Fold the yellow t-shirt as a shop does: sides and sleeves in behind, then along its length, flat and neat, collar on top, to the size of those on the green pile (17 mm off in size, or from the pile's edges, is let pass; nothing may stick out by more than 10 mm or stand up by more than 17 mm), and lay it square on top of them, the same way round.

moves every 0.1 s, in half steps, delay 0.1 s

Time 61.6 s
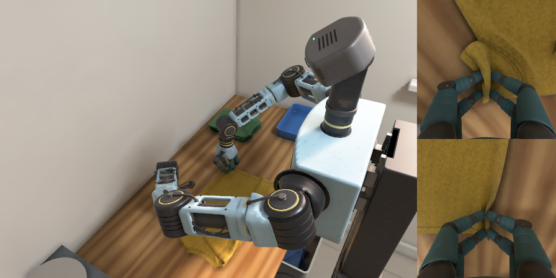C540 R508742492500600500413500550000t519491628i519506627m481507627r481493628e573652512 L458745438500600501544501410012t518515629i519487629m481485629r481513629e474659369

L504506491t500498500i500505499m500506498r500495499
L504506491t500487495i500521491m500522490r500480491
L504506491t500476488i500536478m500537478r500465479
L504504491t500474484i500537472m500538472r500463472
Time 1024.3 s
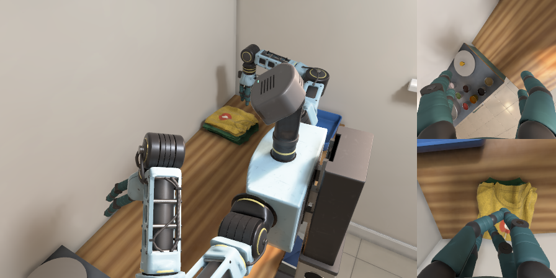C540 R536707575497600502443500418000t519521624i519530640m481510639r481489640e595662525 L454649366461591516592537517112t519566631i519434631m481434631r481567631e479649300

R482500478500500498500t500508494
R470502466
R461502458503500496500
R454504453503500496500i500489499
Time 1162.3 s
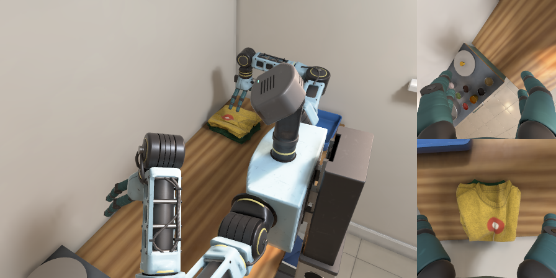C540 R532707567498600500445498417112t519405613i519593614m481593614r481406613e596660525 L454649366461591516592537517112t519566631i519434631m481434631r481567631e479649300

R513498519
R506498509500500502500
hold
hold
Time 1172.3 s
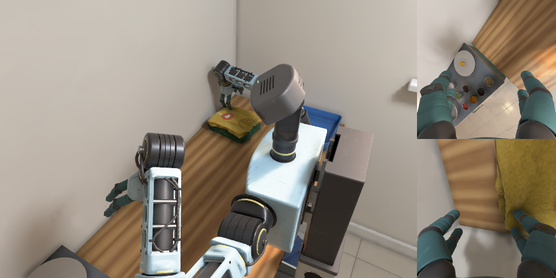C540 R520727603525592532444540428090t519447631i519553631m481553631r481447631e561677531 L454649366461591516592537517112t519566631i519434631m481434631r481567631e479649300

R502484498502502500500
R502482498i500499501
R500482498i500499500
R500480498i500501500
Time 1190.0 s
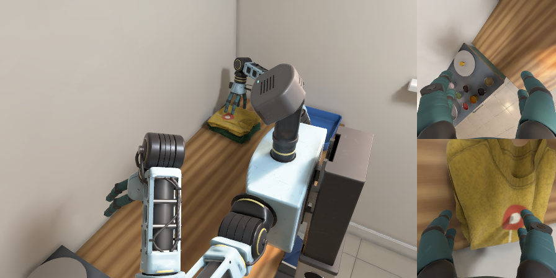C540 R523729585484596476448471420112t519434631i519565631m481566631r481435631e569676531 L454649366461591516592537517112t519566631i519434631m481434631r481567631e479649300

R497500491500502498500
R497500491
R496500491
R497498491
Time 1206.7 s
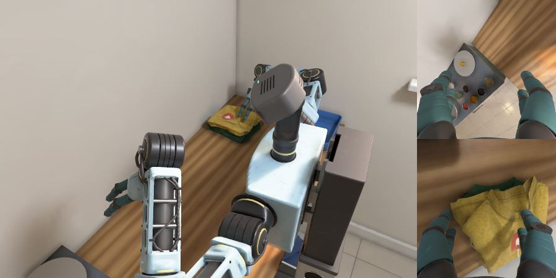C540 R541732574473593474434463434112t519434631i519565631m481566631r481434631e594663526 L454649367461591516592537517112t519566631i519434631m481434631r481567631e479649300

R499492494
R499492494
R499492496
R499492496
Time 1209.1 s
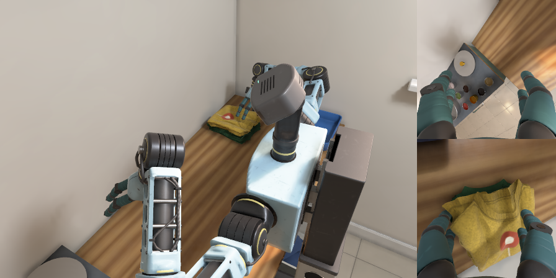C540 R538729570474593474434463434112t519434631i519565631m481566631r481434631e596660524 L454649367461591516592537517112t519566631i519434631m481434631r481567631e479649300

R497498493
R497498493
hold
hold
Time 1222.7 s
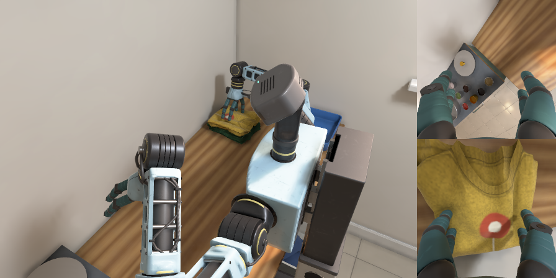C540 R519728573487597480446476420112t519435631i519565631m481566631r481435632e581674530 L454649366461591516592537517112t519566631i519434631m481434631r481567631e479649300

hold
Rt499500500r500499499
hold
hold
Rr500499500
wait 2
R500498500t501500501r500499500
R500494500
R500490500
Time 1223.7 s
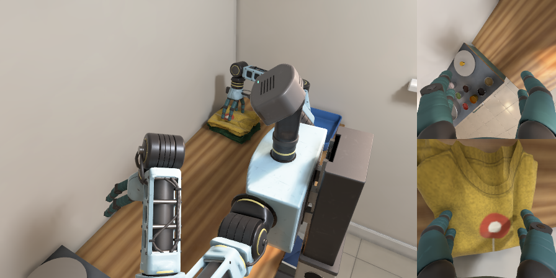C540 R519728573487597480446476420112t518434631i519565631m481566631r481435631e581674530 L454649366461591516592537517112t519566631i519434631m481434631r481567631e479649300

R502490498
R502488498
R502486498
R502484498t500500499
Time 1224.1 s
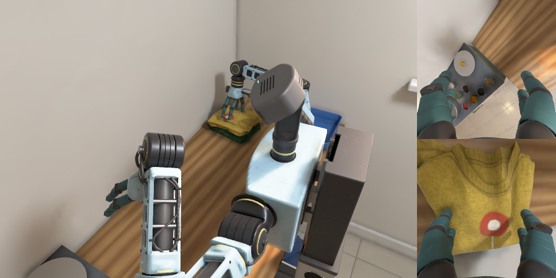C540 R519727573486597480446476420112t519435632i519565631m481566631r481434631e581674530 L454649366461591516592537517112t519566631i519434631m481434631r481567631e479649300

R500484498
R500482498r500501500
R500482498
R500480498
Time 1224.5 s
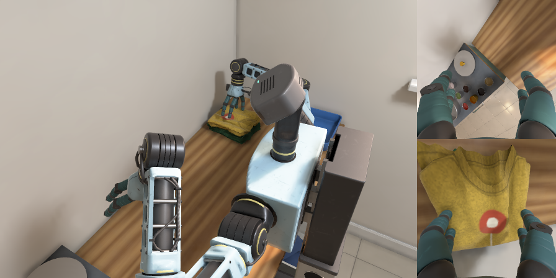C540 R519724573486597480446475420112t519435631i519565631m481566631r481434631e580673530 L454649366461591516592537517112t519566631i519434631m481434631r481567631e479649300

R502480498t500496498i500504498m500504498r500496498
R502480498502500500500
R504480499i500504498
R506478499504500499500t500495498i500506497m500505497r500494497
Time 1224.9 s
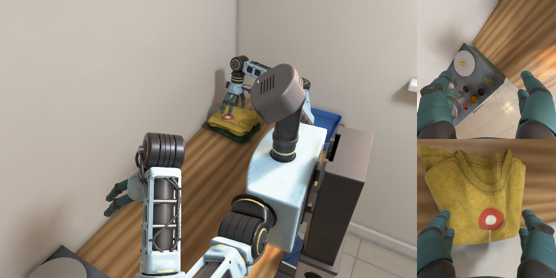C540 R519721573486597480446476420112t519431629i519568630m481569630r481432630e581673530 L454649366461591516592537517112t519566631i519434631m481434631r481567631e479649300

R510478500505500497500t500494497i500506496m500506496r500494496
R516478503507500497500t500493495i500508495m500507495r500492495
R524478504507500497500t500496497i500504497m500504497r500496497
R529476507507500497500t500493495i500507495m500507495r500492495
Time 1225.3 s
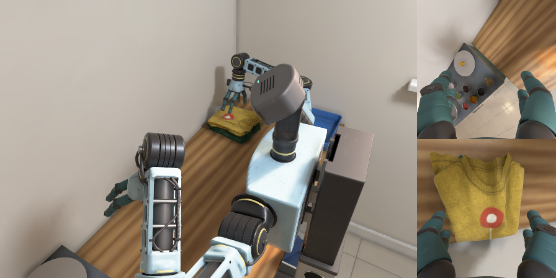C540 R521718574488598483445479419112t519425625i519575626m481575626r481425626e582672530 L454649366461591516592537517112t519566631i519434631m481434631r481567631e479649300

R531476506505500497500i500506496m500506496
R535476508505500497500t500491495i500509495m500509495r500491495
R537478509507500497500t500495497i500505497m500506497r500495497
R539478509507500497500t500491495i500509494m500509494r500491494
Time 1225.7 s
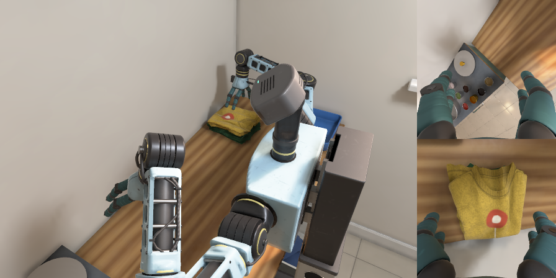C540 R526714575489598486445483418112t519417621i519583621m481582621r481418621e585669529 L454649366461591516592537517112t519566631i519434631m481434631r481567631e479649300

R539478509505500497500t500494496
R541478509505500497500t500491494i500510493m500510493r500490493
R541478509505500497500m500508494
R539480509505500497500
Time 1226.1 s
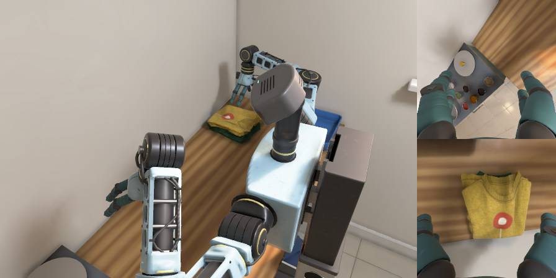C540 R533710578491599489445486418112t519408615i519592615m481591616r481409616e589665528 L454649366461591516592537517112t519566631i519434631m481434631r481567631e479649300

R535480508505500497500
R526486505
hold
hold
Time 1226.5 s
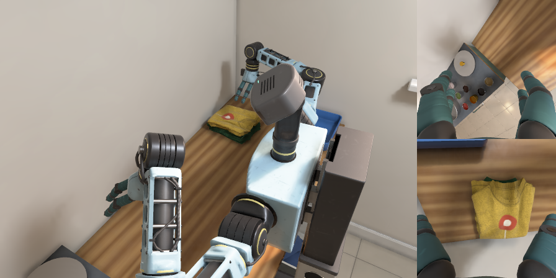C540 R538707579492599492444489418112t519406613i519595613m481593614r481405613e592662527 L454649366461591516592537517112t519566631i519434631m481434631r481567631e479649300

hold
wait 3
R497498491502500500500
R493498482504500499500
R489498474505500497500
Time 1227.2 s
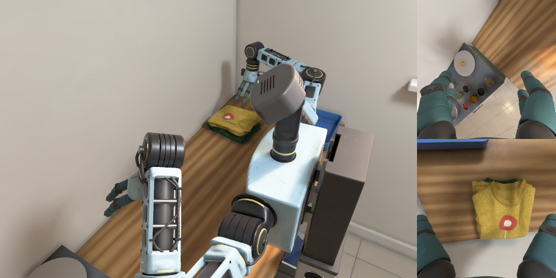C540 R538707579493599492445489418112t519406613i519595613m481593614r481405613e593662526 L454649366461591516592537517112t519566631i519434631m481434631r481567631e479649300

R484498467507500497500
R481498462507500495500
R479498458507500495500
R479498458507500495500
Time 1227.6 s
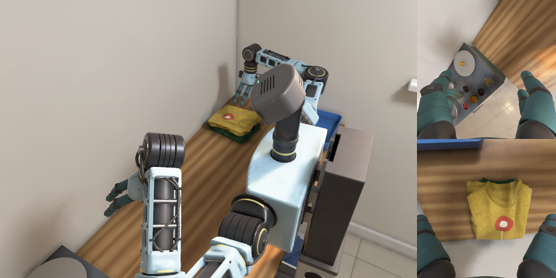C540 R536707574495600496444493417112t519406613i519595613m481593614r481405613e595660525 L454649366461591516592537517112t519566631i519434631m481434631r481567631e479649300

R481498460507500497500
R484498467507500497500
R489498474e502504500
R493498482502500498500
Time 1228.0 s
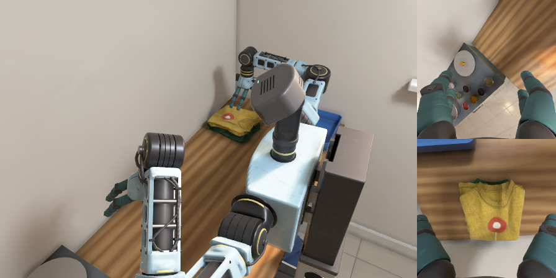C540 R532707568497600500444499417112t519406613i519595613m481593614r481405613e596658524 L454649366461591516592537517112t519566631i519434631m481434631r481567631e479649300

hold
hold
hold
hold
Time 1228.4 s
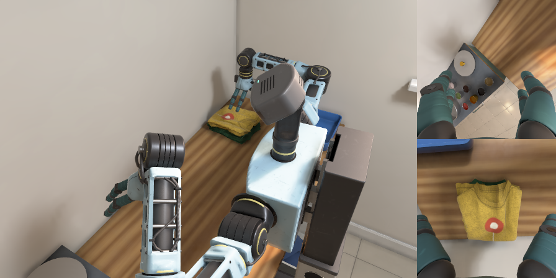C540 R531707566498600501444500417112t519406613i519595613m481593614r481405613e597659524 L454649366461591516592536517112t519566631i519434631m481434631r481567631e479649300

R496498489
R491498480502500498500
R485498469
R481498460503500496500
R476498453505500497500
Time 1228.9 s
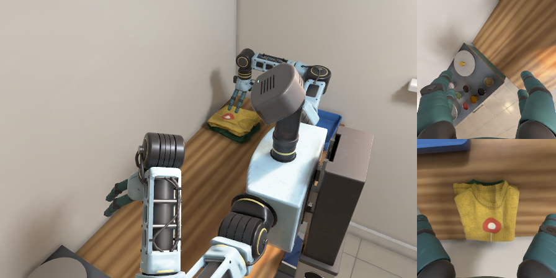C540 R530707563499600502444501417112t519406613i519595613m481593614r481405613e597659524 L454649367461591516592537517112t519566631i519434631m481434631r481567631e479649300

R475500449505500497500
R475500449505500497500
R476498451503500496500
R479498460502500498500
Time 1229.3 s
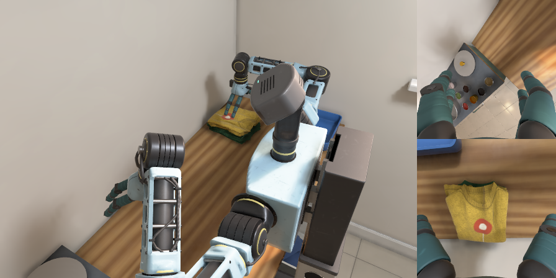C540 R525707556501600505444505417112t519406613i519595613m481593614r481405613e596660525 L454649366461591516592537517112t519566631i519434631m481434631r481567631e479649300

R483498469502500498500
R491498480
hold
hold
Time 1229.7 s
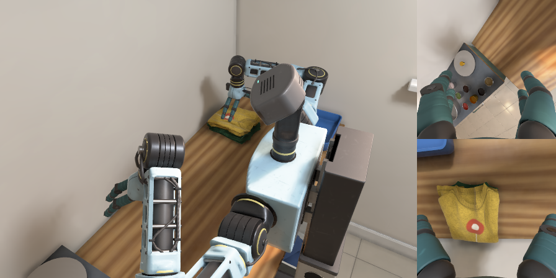C540 R522707550502600507444507417112t519406613i519595613m481593614r481405613e594661526 L454649366461591516592537517112t519566631i519434631m481434631r481567631e479649300

R500500498
R500500498
hold
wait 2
Re498492498
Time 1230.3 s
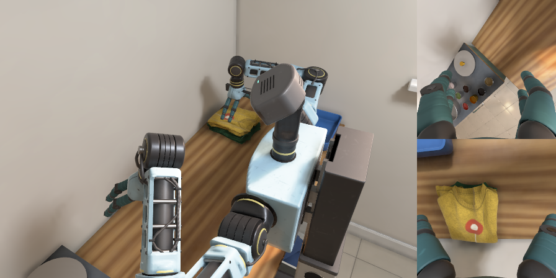C540 R522707549503600506444507417112t519406613i519595613m481593614r481405613e594661526 L454649366461591516592537517112t519566631i519434631m481434631r481567631e479649300

Re500486498
Re501474496
Re503468494
Re499458494
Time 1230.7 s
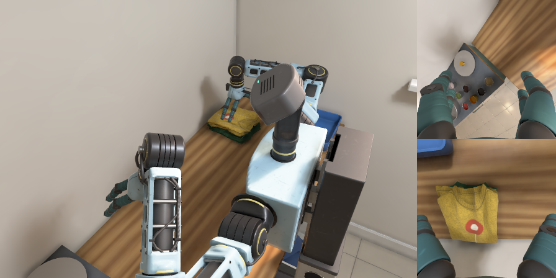C540 R522707550503600507444507417112t519406613i519595613m481593614r481405613e594659525 L454649366461591516592537517112t519566631i519434631m481434631r481567631e479649300

Re500446490
Re499434486
R501496494e495438485
R500490488502500500500e498456487
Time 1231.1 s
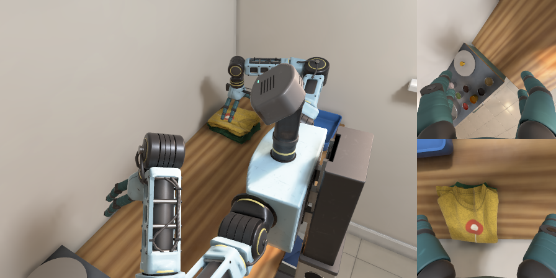C540 R522707549503600507444507417112t519406613i519595613m481593614r481405613e594651524 L454649366461591516592537517112t519566631i519434631m481434631r481567631e479649300

R500484478504500499500e502472490
R499478471504500499500e503480492
R501474464507500497500
R499470459507500497500
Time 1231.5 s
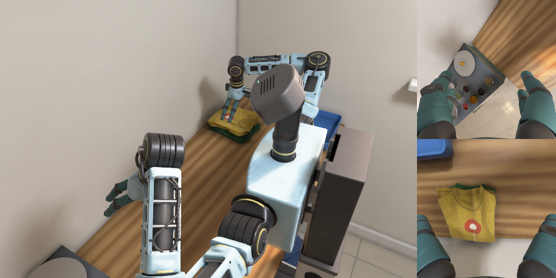C540 R522705546503600509444509417112t519406613i519595613m481593614r481405613e594644522 L454649366461591516592537517112t519566631i519434631m481434631r481567631e479649300

R500468455509500497500
R501466451509500497500
R501464449509500496500
R499464449507500495500
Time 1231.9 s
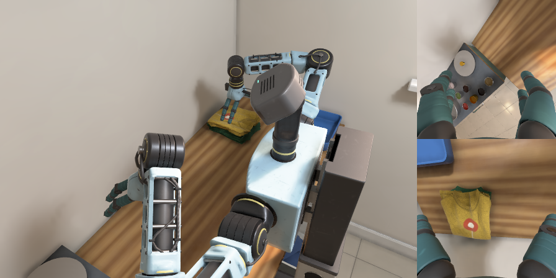C540 R522699538505599514444515418112t519406613i519595613m481593614r481405613e594641520 L454649366461591516592537517112t519566631i519434631m481434631r481567631e479649300

R499464451507500495500
R499466451507500497500
R500468455507500497500
R501470460507500497500
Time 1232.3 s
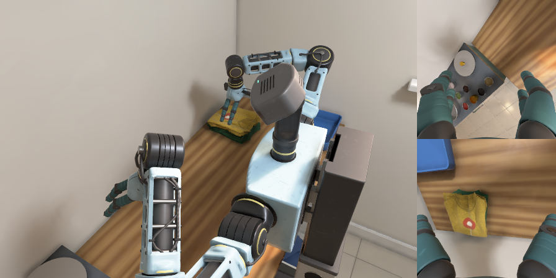C540 R521693530508598519445520419112t519406613i519595613m481593614r481405613e594637519 L453649366461591516592537517112t519566631i519434631m481434631r481567631e479649300

R502474466505500497500
R501480472504500499500
R502486480
hold
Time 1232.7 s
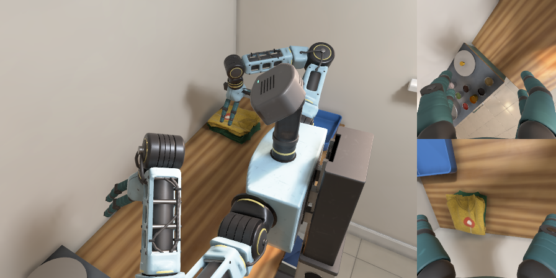C540 R521689525509597523445524420112t519406613i519595613m481593614r481405613e592634518 L453649366461591516592537517112t519566631i519434631m481434631r481567631e479649300

R501496496500500500500
hold
hold
R502500498
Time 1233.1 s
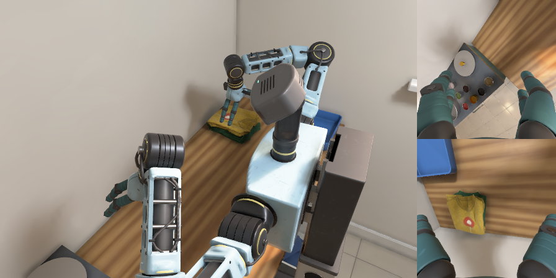C540 R521688524509597523445524420112t519406613i519595613m481593614r481405613e592633517 L454649366461591516592537517112t519566631i519434631m481434631r481567631e479649300

hold
hold
hold
hold
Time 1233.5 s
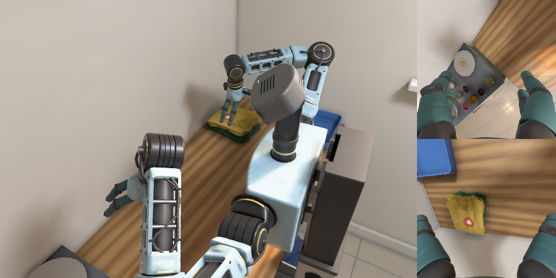C540 R521689524509597523445524420112t519406613i519595613m481593614r481405613e592633517 L454649366461591516592536517112t519566631i519434631m481434631r481567631e479649300

hold
hold
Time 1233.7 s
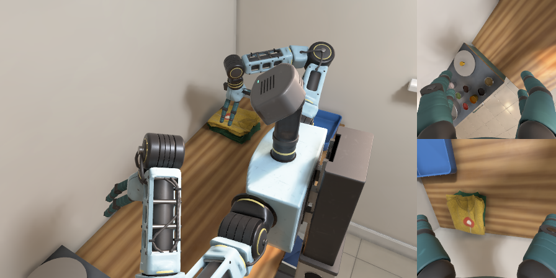C540 R521689524509597523445524420112t519406613i519595613m481593614r481405613e592633517 L453649366461591516592536517112t519566631i519434631m481434631r481567631e479649300

hold
hold
hold
hold
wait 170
done
